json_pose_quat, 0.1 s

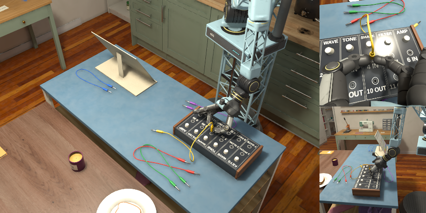R 531 412 93, 72 4 -70, 2 -100 -3, 5, tips 0 -17 159, 30 121 160, 0 11 161, -30 126 155. Base. Camera 1332 1197 1325, -38 -60 -70, -84 54 0
{"arm": {"position": [0.531, 0.412, 0.093], "rotation": [0.019, -0.921, -0.005, -0.389], "gripper": 0.005, "thumb": [0.000, -0.017, 0.159], "index": [0.030, 0.121, 0.160], "middle": [0.000, 0.011, 0.161], "ring": [-0.030, 0.126, 0.155]}, "base": [0.000, 0.000, 0.000]}

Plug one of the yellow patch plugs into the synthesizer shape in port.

{"arm": {"position": [0.531, 0.412, 0.092], "rotation": [0.019, -0.921, -0.004, -0.389], "gripper": 0.000, "thumb": [0.000, -0.016, 0.159], "index": [0.030, 0.122, 0.160], "middle": [0.000, 0.010, 0.161]}}
